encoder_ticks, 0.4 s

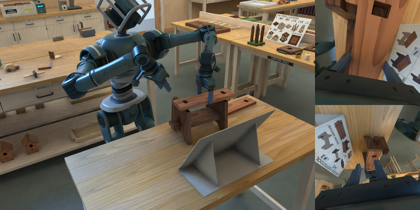R joints 92 47 -68 94 -64 87 -38, 474 -136 1232, 0 56 -83, -100 1 0, 38. L joints 106 34 -108 96 103 -80 129, 480 145 1077, 0 0 -100, 94 -34 0, 88. Torso joints 489. Base. Camera 1246 -897 1726, -65 60 -47, 70 72 -4
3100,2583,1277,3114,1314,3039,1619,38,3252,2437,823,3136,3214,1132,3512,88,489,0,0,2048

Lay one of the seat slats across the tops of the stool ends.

3100,2583,1277,3116,1314,3039,1620,38,3245,2438,821,3139,3208,1139,3514,78,489,0,0,2048
